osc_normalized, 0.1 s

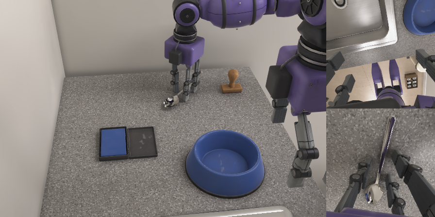R 571 -565 22, 0 0 -100, -79 61 0, 36. L 486 -49 251, 0 0 -100, 0 -100 0, 128. Camera 738 345 657, -9 -79 -61, -99 12 0

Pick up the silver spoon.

[0.000, 0.000, 0.000, 0.000, 0.000, 0.000, 1.00, 0.000, 0.000, 0.000, 0.000, 0.000, 0.000, -1.00]
